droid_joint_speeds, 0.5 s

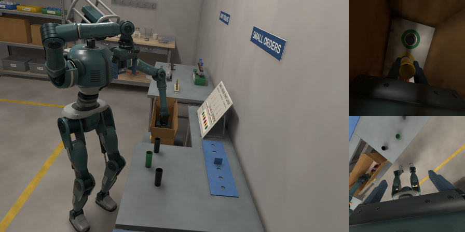R joints 142 27 -110 90 -45 97 -122, 401 -113 1301, 0 0 -100, 0 -100 0, 110. L joints 42 62 -114 72 -115 34 -19, 230 516 630, -14 21 -97, 82 58 1, 32. Torso joints 462. Base. Camera 1224 -969 1685, -47 77 -44, 82 57 12

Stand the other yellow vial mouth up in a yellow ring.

[0.00, 0.00, 0.00, 0.00, 0.00, 0.00, 0.00, 0.00, -0.13, -0.20, 0.02, -0.32, 0.15, -0.12, -0.12, 0.99, 0.000, 0.000, 0.000, 0.000]
